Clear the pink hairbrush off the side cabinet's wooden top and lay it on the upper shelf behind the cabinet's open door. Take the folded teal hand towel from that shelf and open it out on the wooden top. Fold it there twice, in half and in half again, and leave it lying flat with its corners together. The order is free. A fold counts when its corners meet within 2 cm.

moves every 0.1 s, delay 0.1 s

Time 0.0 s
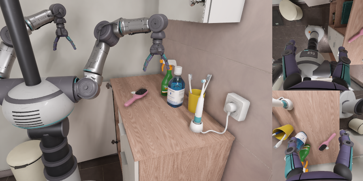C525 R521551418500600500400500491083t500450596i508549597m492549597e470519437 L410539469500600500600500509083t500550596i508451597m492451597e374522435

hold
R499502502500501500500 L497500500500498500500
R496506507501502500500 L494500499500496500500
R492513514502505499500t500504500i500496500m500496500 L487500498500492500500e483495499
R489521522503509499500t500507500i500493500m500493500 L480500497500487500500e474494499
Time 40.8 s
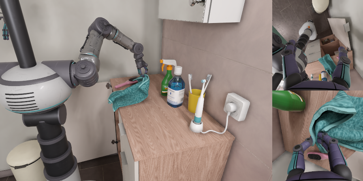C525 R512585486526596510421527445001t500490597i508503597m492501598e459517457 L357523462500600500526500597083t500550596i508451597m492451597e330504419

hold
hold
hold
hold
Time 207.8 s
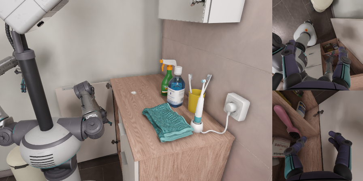C525 R447682498510585552402501518044t500472596i508527597m492527597e428594459 L357590462500600500526500597083t500550596i508451597m492451597e330570419

hold
hold
hold
hold
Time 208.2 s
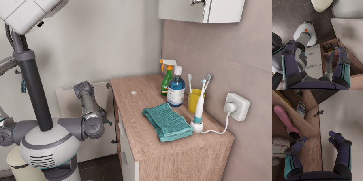C525 R447682498510585552402501518044t500472596i508527597m492527597e429594459 L357590462500600500526500597083t500550596i508451597m492451597e330570419

hold
hold
hold
hold
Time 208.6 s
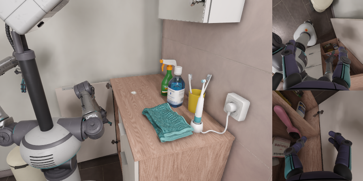C525 R447682498510585552402501518044t500472596i508527597m492527597e429594459 L357590462500600500526500597083t500550596i508451597m492451597e330570419

done
